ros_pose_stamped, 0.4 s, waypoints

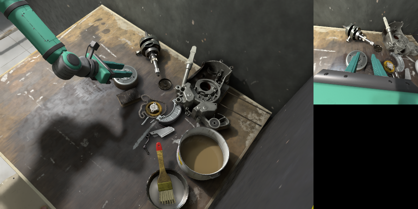R 684 -170 121, 74 -20 -65, -19 -98 8, 45. Camera 234 -655 983, 41 29 -87, 63 -77 4
pose: {position: {x: 0.6841, y: -0.1695, z: 0.1210}, orientation: {x: 0.905, y: -0.073, z: 0.413, w: 0.075}}
gripper: {position: 0.0449}

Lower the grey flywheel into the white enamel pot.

pose: {position: {x: 0.6981, y: -0.1393, z: 0.1033}, orientation: {x: 0.901, y: -0.095, z: 0.421, w: 0.045}}
